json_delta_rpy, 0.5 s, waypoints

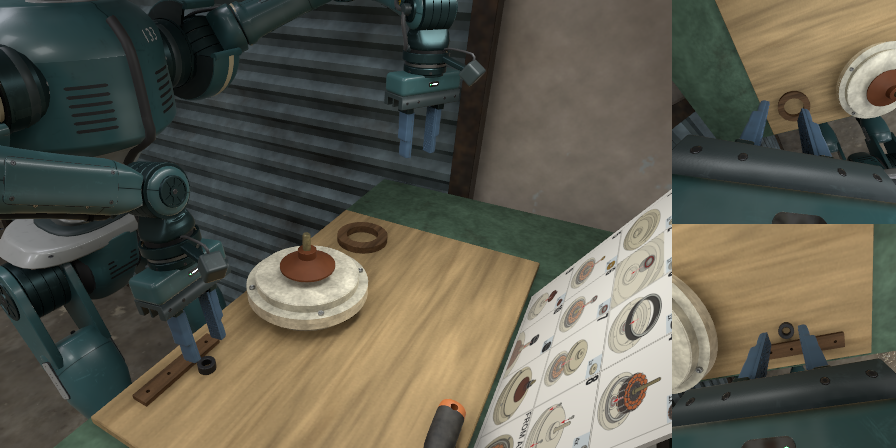R 375 -145 881, 19 0 -98, 2 -100 0, 37. L 490 254 1038, 0 0 -100, -49 -87 0, 39. Base. Camera 760 -464 1318, -44 75 -49, 86 51 0

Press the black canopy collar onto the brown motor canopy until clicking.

{"right": {"position": {"x": 0.3, "y": -0.3, "z": 0.3}}, "left": {"position": {"x": 11.7, "y": 34.3, "z": 7.6}, "rotation": {"roll": 0.4, "pitch": -0.3, "yaw": 0.0}}}
